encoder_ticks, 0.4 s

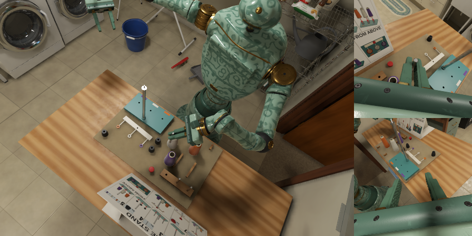R joints 106 68 -71 60 -86 116 -105, 536 -437 335, 29 77 -58, 94 -35 0, 50. L joints 67 30 -38 103 -151 86 -14, 630 103 233, 64 -51 -58, -63 -78 -1, 7. Torso joints 286. Base. Camera 919 269 994, -42 -24 -88, -71 69 15
3254,2827,1236,2734,1073,3371,858,50,2810,2386,1614,3219,326,3027,1883,7,286,0,0,2048

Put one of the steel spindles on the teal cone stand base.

3254,2827,1236,2734,1072,3371,858,50,2869,2325,1479,3300,298,3025,2017,0,286,0,0,2048
